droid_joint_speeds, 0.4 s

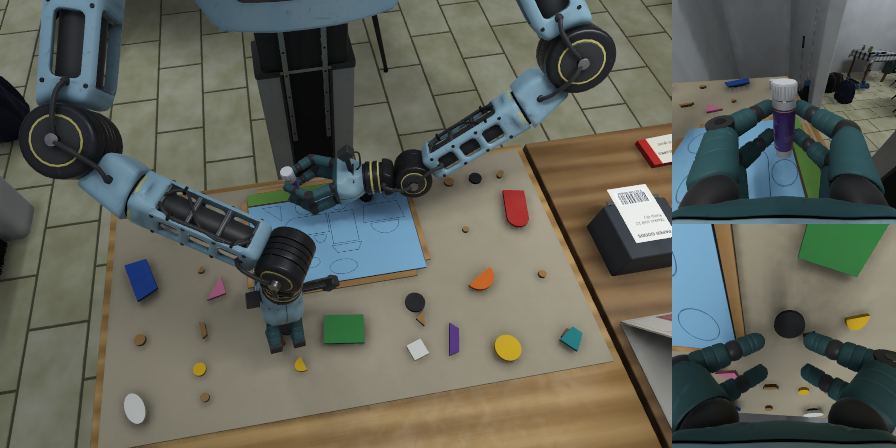R joints 53 24 -88 82 53 -82 56, 441 -124 28, 0 -18 -98, 99 12 -2, 33, tips 19 -24 109, 19 25 110, -19 25 109, -19 -25 109. L joints 41 37 -112 96 7 30 111, 208 -61 83, -18 -97 -17, -98 18 0, 16, tips 19 16 130, 19 -16 131, -19 -16 131, -19 16 131. Torso joints 801. Base. Camera 723 -53 805, -50 7 -86, 17 99 -2

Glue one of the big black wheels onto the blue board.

[0.00, 0.01, 0.01, -0.01, 0.00, 0.02, -0.03, 0.70, 0.000, 0.000, 0.000, 0.000, 0.000, 0.000, 0.000, 0.000, 0.000, 0.000, 0.000, 0.000, 0.00, 0.00, 0.00, 0.00, 0.00, 0.00, 0.00, 0.99, 0.000, 0.000, 0.000, 0.000, 0.000, 0.000, 0.000, 0.000, 0.000, 0.000, 0.000, 0.000, 0.000, 0.000, 0.000, 0.000]
